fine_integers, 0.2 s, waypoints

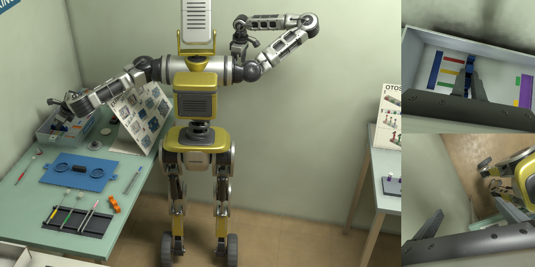R 249 -183 1133, 0 0 -100, -94 34 0, 110. L 120 689 852, 9 51 -86, 98 -17 0, 13. Base. Camera -1548 -122 2105, 79 5 -61, 6 -100 -1
24857,-18251,113330,18061,-25705,-8,11000,11977,68889,85233,-20954,-17561,-5759,1320,0,0,0

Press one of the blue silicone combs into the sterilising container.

24883,-18081,113287,18023,-25663,-10,11000,11984,68712,83746,-21040,-17636,-5569,20,15,6,-7
